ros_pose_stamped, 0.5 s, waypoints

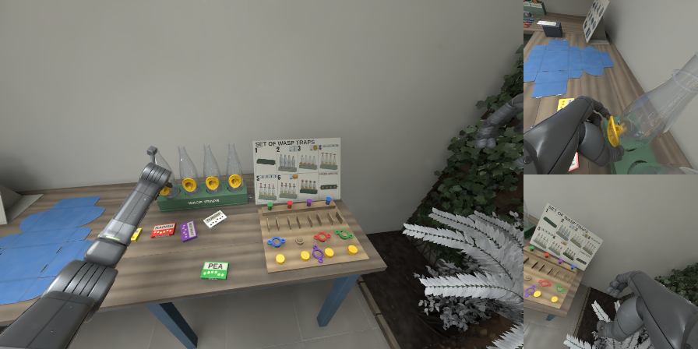R 378 -441 481, 0 0 -100, 100 -8 0, 52, tips 15 13 124, 24 80 125, 7 80 125, -10 40 66, -21 39 59. L 666 414 145, 67 -9 -73, 12 -97 23, 34, tips 15 -14 124, 15 -81 126, 6 -45 63, -10 -43 56, -22 -41 51. Base. Head 0 36. Camera 82 -1 645, 81 0 -59, 0 -100 0
right_pose: {position: {x: 0.3780, y: -0.4408, z: 0.4810}, orientation: {x: -0.736, y: -0.677, z: 0.000, w: 0.001}}
right_gripper: {position: 0.0518}
right_thumb: {thumb_x: 0.0154, thumb_y: 0.0133, thumb_z: 0.1243}
right_index: {index_x: 0.0242, index_y: 0.0802, index_z: 0.1252}
right_middle: {middle_x: 0.0067, middle_y: 0.0801, middle_z: 0.1252}
right_ring: {ring_x: -0.0098, ring_y: 0.0404, ring_z: 0.0662}
right_little: {little_x: -0.0210, little_y: 0.0394, little_z: 0.0593}
left_pose: {position: {x: 0.6658, y: 0.4138, z: 0.1449}, orientation: {x: 0.926, y: 0.100, z: 0.354, w: 0.086}}
left_gripper: {position: 0.0336}
left_thumb: {thumb_x: 0.0150, thumb_y: -0.0143, thumb_z: 0.1242}
left_index: {index_x: 0.0154, index_y: -0.0807, index_z: 0.1256}
left_middle: {middle_x: 0.0063, middle_y: -0.0453, middle_z: 0.0629}
left_ring: {ring_x: -0.0099, ring_y: -0.0430, ring_z: 0.0557}
left_little: {little_x: -0.0217, little_y: -0.0414, little_z: 0.0510}
base: {forward: 0.0000, left: 0.0000, turn_left: 0.000}
head: {pan: 0.002, tilt: 0.627}

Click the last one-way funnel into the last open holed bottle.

right_pose: {position: {x: 0.3781, y: -0.4409, z: 0.4810}, orientation: {x: -0.736, y: -0.677, z: 0.000, w: 0.000}}
right_gripper: {position: 0.0517}
right_thumb: {thumb_x: 0.0155, thumb_y: 0.0134, thumb_z: 0.1243}
right_index: {index_x: 0.0242, index_y: 0.0803, index_z: 0.1252}
right_ring: {ring_x: -0.0098, ring_y: 0.0404, ring_z: 0.0663}
right_little: {little_x: -0.0214, little_y: 0.0394, little_z: 0.0586}
left_pose: {position: {x: 0.6844, y: 0.4154, z: 0.1429}, orientation: {x: 0.924, y: 0.096, z: 0.361, w: 0.082}}
left_gripper: {position: 0.0183}
left_thumb: {thumb_x: 0.0156, thumb_y: -0.0233, thumb_z: 0.1231}
left_index: {index_x: 0.0165, index_y: -0.0716, index_z: 0.1251}
left_middle: {middle_x: 0.0063, middle_y: -0.0454, middle_z: 0.0629}
left_ring: {ring_x: -0.0100, ring_y: -0.0433, ring_z: 0.0554}
left_little: {little_x: -0.0213, little_y: -0.0414, little_z: 0.0511}
base: {forward: 0.0000, left: -0.0001, turn_left: 0.000}
head: {pan: 0.004, tilt: 0.629}
